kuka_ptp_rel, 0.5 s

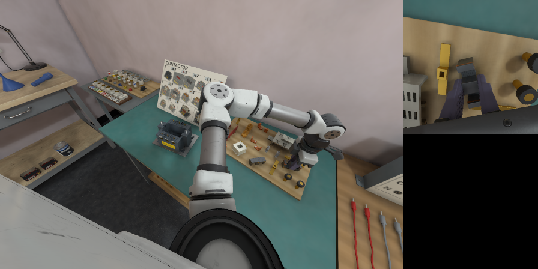R joints -23 105 99 106 78 78 8, 663 -240 36, 0 0 -100, -100 -3 0, 22. Torso joints 609. Base. Head 20 47. Camera 245 27 551, 64 23 -73, 34 -94 0

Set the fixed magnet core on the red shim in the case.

PTP_REL {A1 -0.52, A2 1.83, A3 -2.41, A4 -0.29, A5 -2.43, A6 1.90, A7 0.60}
GRIP(13.0)
